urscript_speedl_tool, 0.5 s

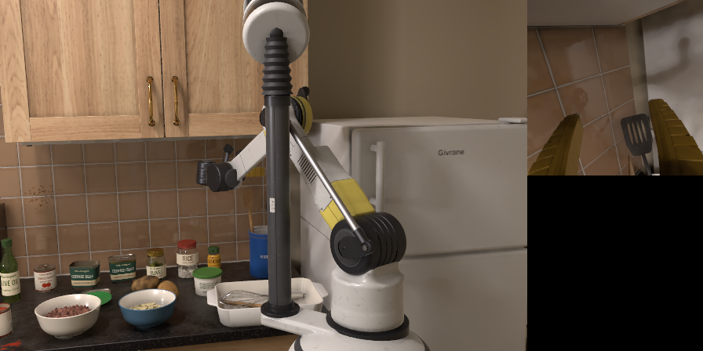R -55 258 1849, 47 11 88, 88 -3 -47, 89. Camera 625, 0 15 99, 100 2 0

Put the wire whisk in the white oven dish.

speedl(in_tool([-0.038, 0.026, 0.126, 0.22, -0.24, -0.06]), a=5)
rq_move(51)
